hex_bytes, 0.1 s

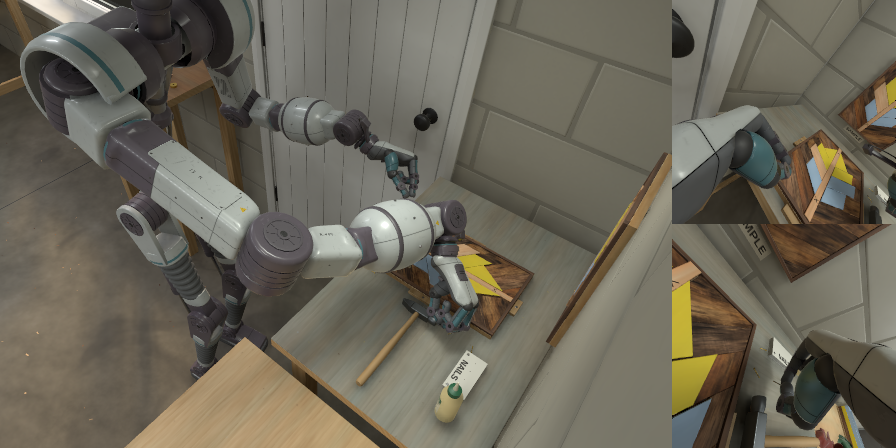R 269 993 617, -35 86 -37, 55 -13 -82, 0, tips 24 49 133, 28 65 135, 9 55 85. L 232 951 1031, 22 47 -86, -94 -11 -31, 0, tips 20 -49 153, 26 -65 155, 9 -54 85. Base. Camera 1897, 2 73 69, 100 -3 0

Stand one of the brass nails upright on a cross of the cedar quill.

8507E97C47E77247C9FEC800800800800800800800800800800800800800800800FFF800800800800800800800800800800800800
